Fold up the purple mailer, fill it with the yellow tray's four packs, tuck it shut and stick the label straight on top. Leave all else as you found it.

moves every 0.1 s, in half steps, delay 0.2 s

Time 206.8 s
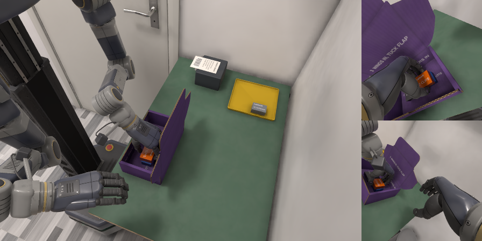C554 R462647303541591512587458525054t515512625i521581625m504581625r487582622l472584609e401664338 L479683349500600500406500534046t515487624i521425626m504426625r487426622l472427609e449663430

Lt500499500
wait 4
L499496503
L498474505
L495444510
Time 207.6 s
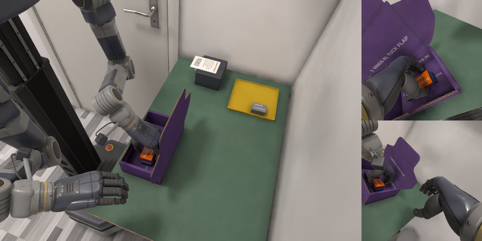C554 R462647303541591512587458525054t515512625i521581625m504581625r487582622l472584609e401664338 L479683349500600500406500534052t515487624i521420626m504420625r487420622l472417609e449663430

L495422532
L498416556500498500500e518496496
L511440592500492500500e478504527
L525474628501488502500
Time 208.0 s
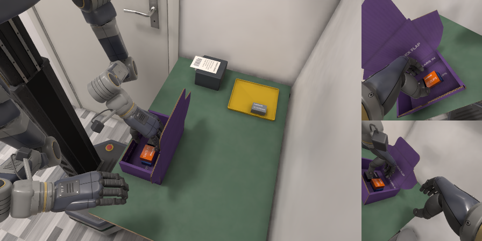C554 R462647303541591512587458525054t515512625i521581625m504581625r487582622l472584609e401664338 L479670354500600500406501534052t515487624i521420626m504420625r487420622l472417609e451663428

L531492644501486502500
L534496647502486499500
L547500641501488497500
L563502628501490497500
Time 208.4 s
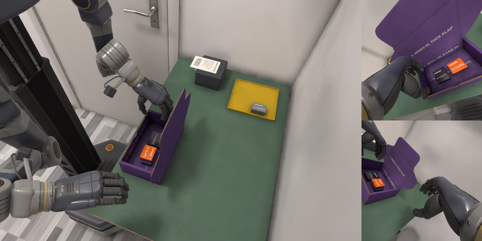C554 R462647303541591512587458525054t515512625i521581625m504581625r487582622l472584609e401664338 L484664381499600499403499526052t515487624i521420626m504420625r487420622l472417609e435664438

L590502592
L618502552
L635502524502502499500
L638502508502504499500
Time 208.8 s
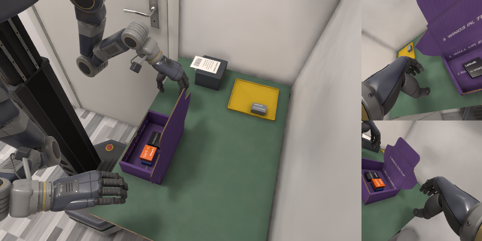C554 R462647303541591512587457525054t515512625i521581625m504581625r487582622l472584609e401664338 L501664404500600499402500520052t515487624i521420626m504420625r487420622l472417609e420662437

L637502500500506500500
L635502500499506498500
L634502499499506498500
L634504499499504498500
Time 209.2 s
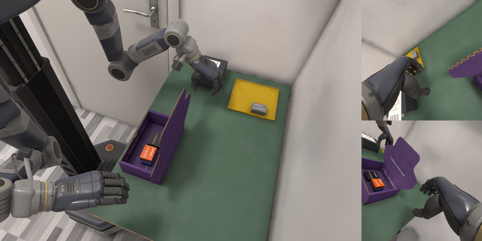C554 R462647303541591512587458525054t515512625i521581625m504581625r487582622l472584609e401664338 L532665406499600500403499524052t515487624i521420626m504420625r487420622l472417609e449663435

L636504498501504497500
L636504498501506497500
L636502498499506498500
L632502497499506498500
